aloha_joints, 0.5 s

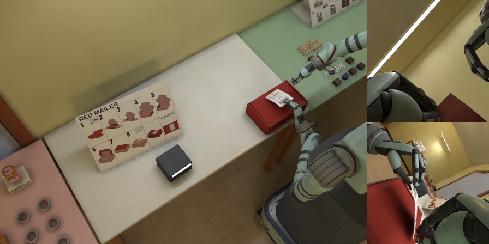R joints 87 55 -115 90 14 37 25, 485 -96 916, 22 43 -88, -14 90 41, 0, tips 12 37 104, 17 45 105, 3 42 105. L joints 6 3 -52 86 37 76 -85, 421 5 914, 99 2 -17, -17 -7 -98, 0, tips 14 -34 104, 18 -42 105, 4 -42 105. Torso joints 291. Base. Camera -116 890 2404, 42 -26 -87, -55 -84 -1
[0.100, 0.053, -0.901, 1.497, 0.651, 1.321, -1.475, 0.00, 0.014, -0.034, 0.104, 0.018, -0.042, 0.105, 0.004, -0.042, 0.105, 1.517, 0.954, -2.005, 1.570, 0.252, 0.650, 0.438, 0.00, 0.012, 0.037, 0.104, 0.017, 0.045, 0.105, 0.003, 0.042, 0.105, 0.291, 0.000, 0.000, 0.000]

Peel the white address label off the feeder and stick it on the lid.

[0.094, 0.046, -0.895, 1.485, 0.656, 1.324, -1.474, 0.00, 0.015, -0.046, 0.100, 0.017, -0.033, 0.102, 0.004, -0.037, 0.103, 1.509, 0.925, -1.990, 1.566, 0.268, 0.618, 0.445, 0.00, 0.013, 0.040, 0.104, 0.018, 0.044, 0.105, 0.003, 0.041, 0.104, 0.291, 0.000, 0.000, 0.000]
